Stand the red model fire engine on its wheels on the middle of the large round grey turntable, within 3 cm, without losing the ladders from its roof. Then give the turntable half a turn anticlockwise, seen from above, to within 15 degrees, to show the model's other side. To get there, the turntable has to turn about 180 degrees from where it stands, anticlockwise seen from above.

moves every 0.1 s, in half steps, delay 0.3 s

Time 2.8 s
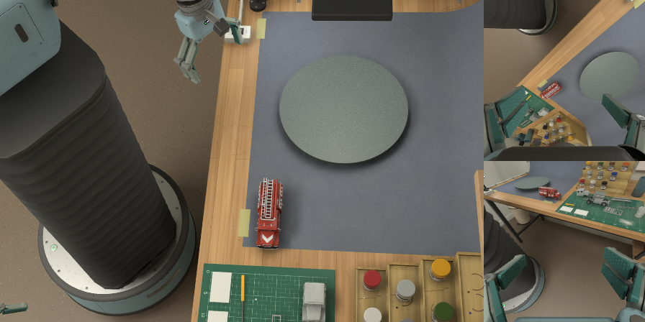C561 R371825331574559533537505407120e306781367 L465781464516597482572501569120e455707532

hold
L502500498498498500500
L513498496496492499500
L530494491490480498500
L549492486482466497500
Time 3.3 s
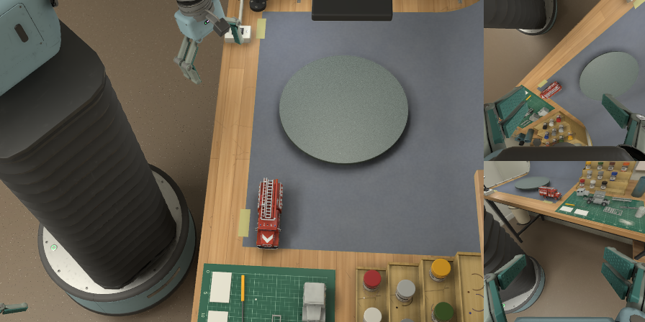C561 R371825331574559533537505407120e306781367 L465781464516597482572501570120e455707532

L568490483474454498500
L582492483468442499500e505596519
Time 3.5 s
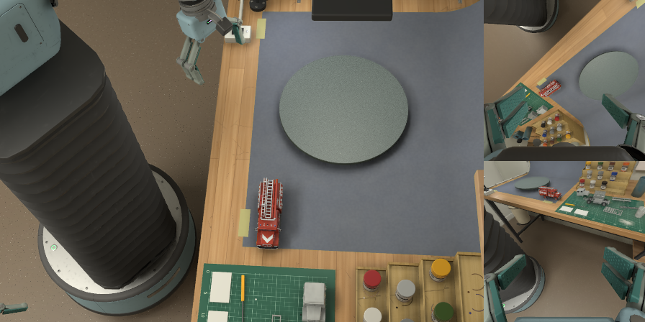C561 R371825331574559533537505407120e306781367 L466780463517597481570502571120e456708532

Re498500500 L590496484463430504500e503606507
L594504485460420512500e503622494
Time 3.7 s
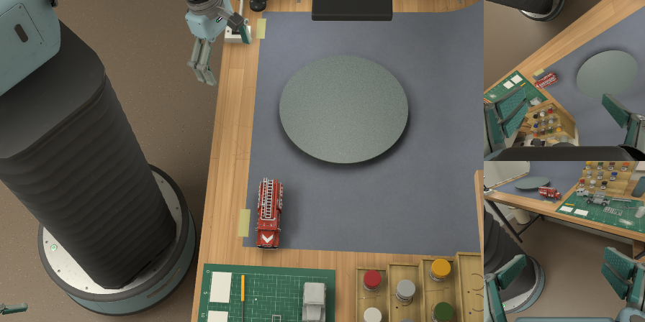C561 R370825331574559533537505407120e306781367 L474779461521595475557509582120e456712534

L590516482459412518500
L577534478459412526500
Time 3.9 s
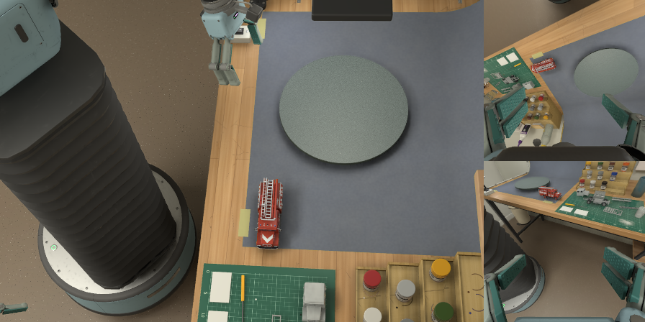C561 R371826331574559533537505407120e306781367 L483778459526591469537520591120e456722536

L562548470460414534500
L544562456463414543500
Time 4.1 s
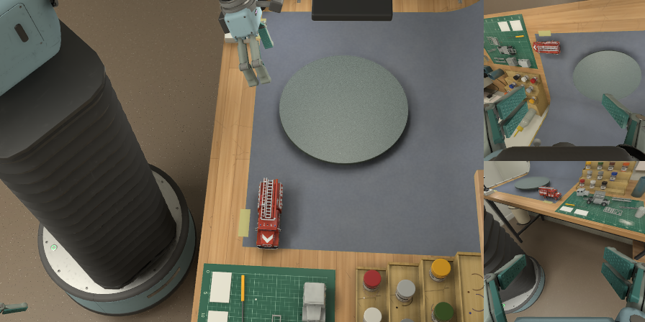C561 R371825331574559533537505407120e306781367 L491779458530589465513533594120e456735535

L518568438470420550500
L494568424476430551500
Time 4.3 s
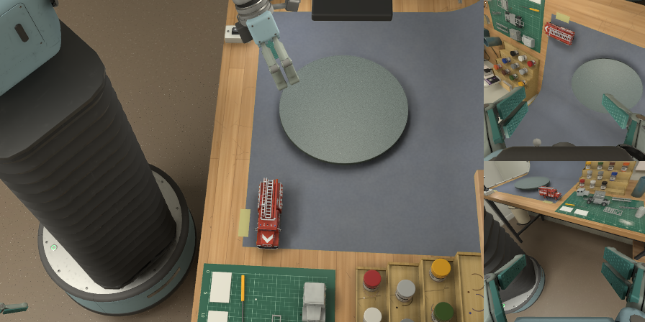C561 R371825331574559533537505407120e306781367 L501784455532586461470548582120e457750530

L474564411481442552500
L459554406488452551500
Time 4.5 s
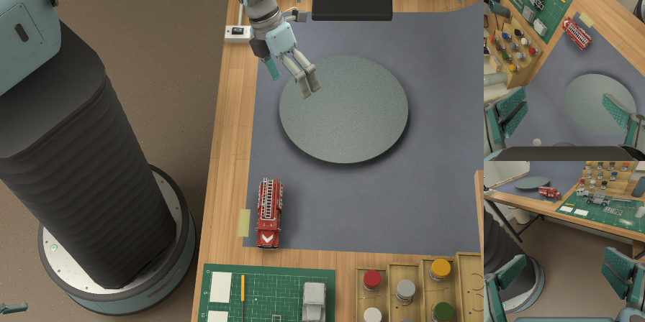C561 R371825331574559533537505407120e306781367 L505789452530586459445551566120e456763521

L450540409495462544500
L446528418498472538500
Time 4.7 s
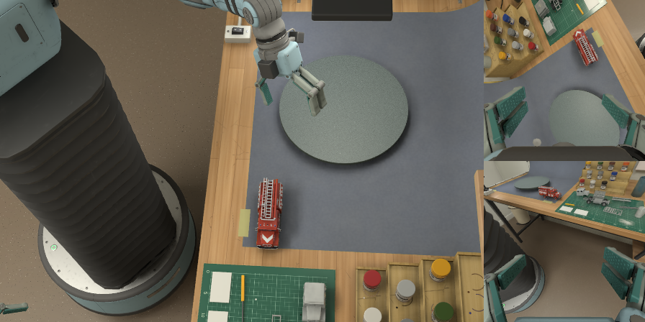C561 R371825331574559533537505407120e306781367 L504799441520588457416538538120e455772508

L450518433499480530500
L463508451501486520500
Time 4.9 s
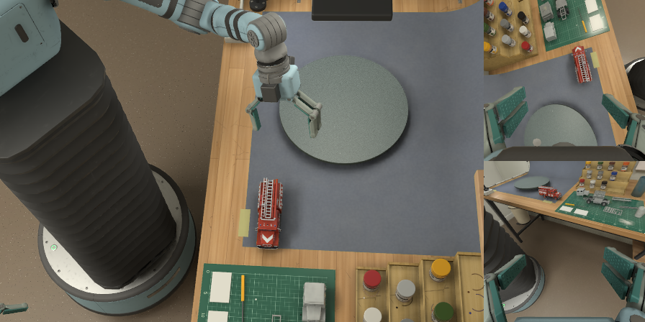C561 R371826331574559533537505407120e306781367 L499804431510590457405521522120e454777495

L478504474500494510500
L491502490499498504500
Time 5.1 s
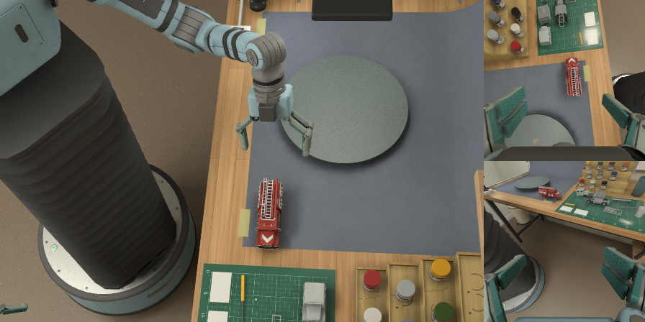C561 R371826331574559533537505407120e306781367 L493807422501590457401507512120e452780485

hold
hold
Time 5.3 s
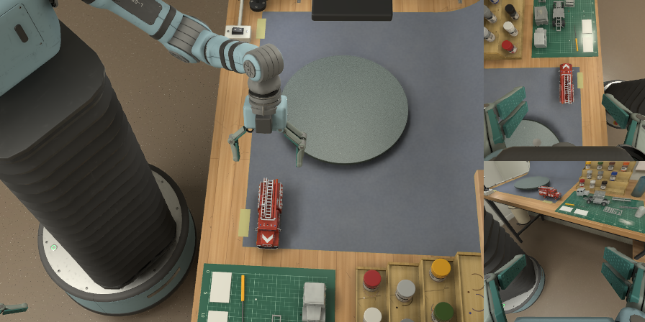C561 R371826331574559533537505407120e306781367 L490808417498591458400501508120e450780479

hold
L500512500500500500470
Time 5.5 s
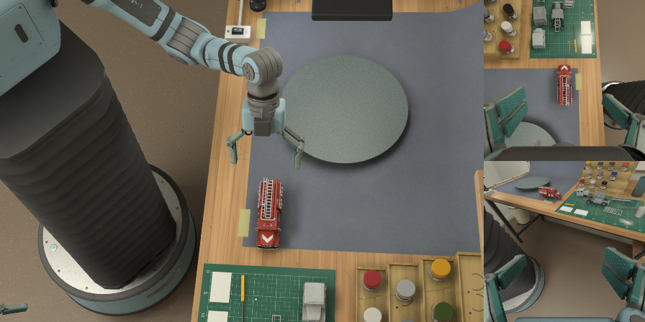C561 R371825331574559533537505407120e306781367 L489808417497591458400500507120e449780477

L500526500
L498530500
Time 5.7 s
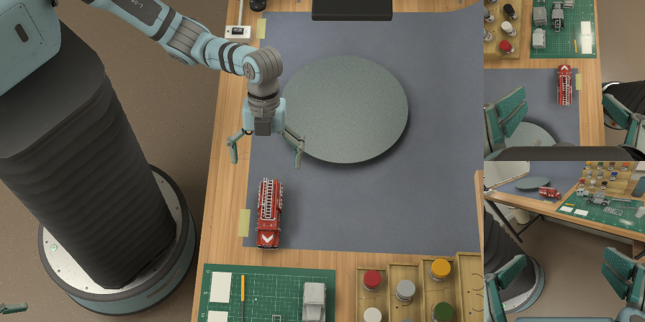C561 R371825331574559533537505407120e306781367 L489808417497591458400500508120e450780477

L498526502
L500518502
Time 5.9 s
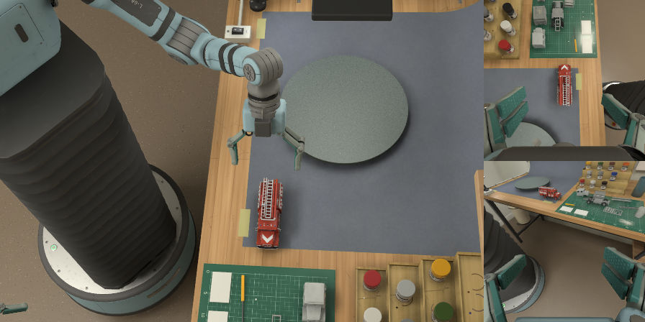C561 R371825331574559533537505407120e306781367 L489810417497591458400500508115e449781477

L500510500
L500504500
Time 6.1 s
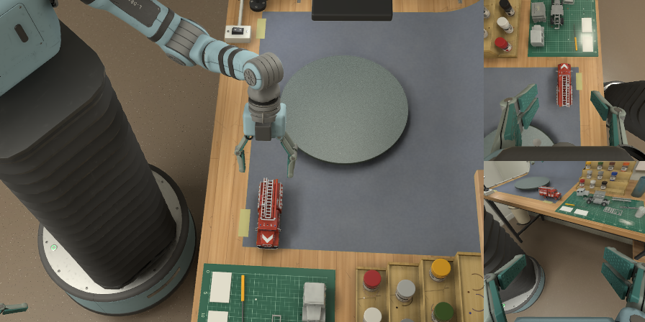C561 R371825331574559533537505407120e306781367 L489813417497591458400500508090e448782478

hold
hold
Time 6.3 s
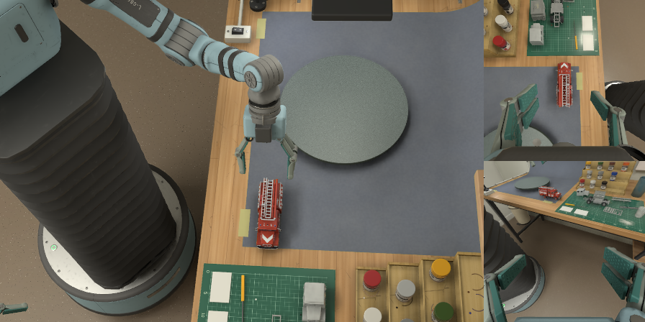C561 R371825331574559533537505407120e306781367 L489815417497591458400500508090e448782478

L500502500
R500508500e500510500 L500510500e500508498
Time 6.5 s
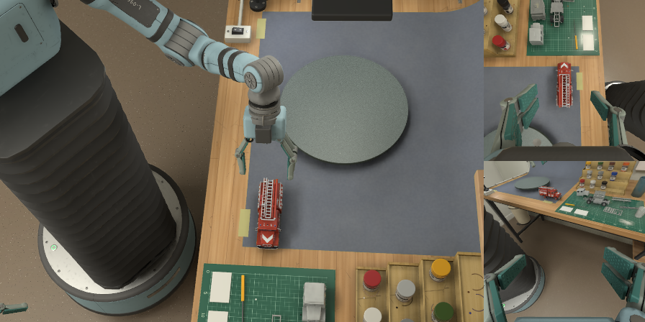C561 R371825331574559533537505407120e306781367 L489815417497591458400500508090e447782478

R500526500e500526500 L500524500e500524498
R500542500e502540500 L500540500e500540500
R500552500e504546501 L500552500e498546500
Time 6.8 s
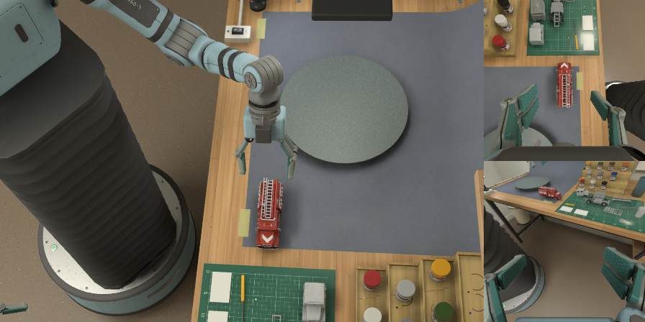C561 R371825331574559533537505407120e306781367 L489815417497591458400500508090e447783478

R500548500e502544500 L502548500e500542500
R500542500e500542500 L500540500e500540500
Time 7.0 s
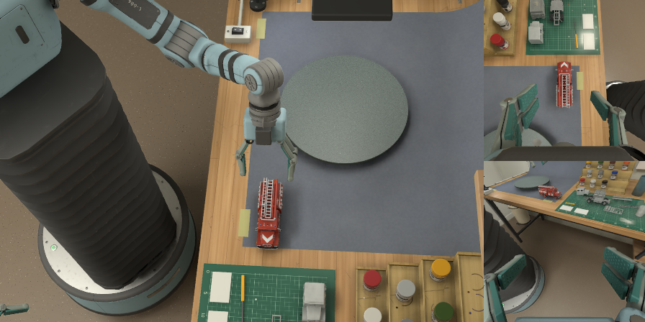C561 R371827331574559533537505407120e306783367 L489817417497591458400500508090e447785478

R500538500e498540500 L500536502e500540500
R498534500e496540499 L500534502e502538498
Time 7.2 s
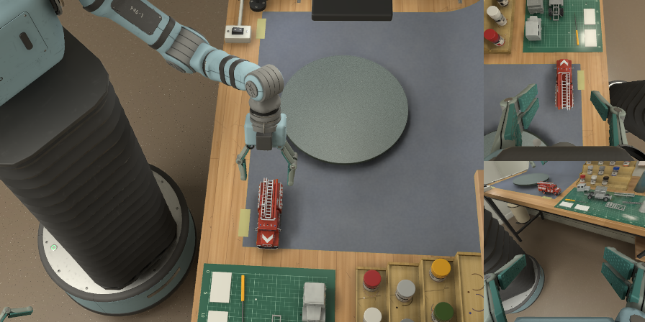C561 R371834331574559533537505407120e307788367 L489824417497591458400500508090e447790478

R498524500e492536499 L500526500e504536499
R500508500
